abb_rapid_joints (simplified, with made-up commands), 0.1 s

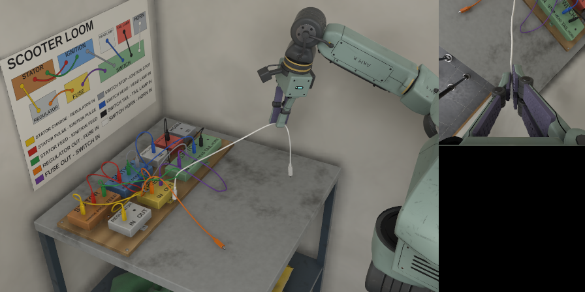R joints 85 112 -61 97 -64 102 -30, 640 -210 250, 20 4 -98, 78 -61 13, 2. Torso joints 579. Base. Camera 67 708 892, 53 -64 -56, -77 -64 -1
MoveAbsJ [85.2,112.3,-60.5,96.9,-64.2,102.4,-29.6], v10, fine, tool0;
g_MoveTo 2.1;
Set_torso [578.8];
Set_base [0.0,0.0,0.0];

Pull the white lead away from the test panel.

MoveAbsJ [89.1,111.1,-56.6,96.5,-64.8,101.7,-32.6], v200, fine, tool0;
g_MoveTo 0.0;
Set_base [-0.1,0.0,0.0];
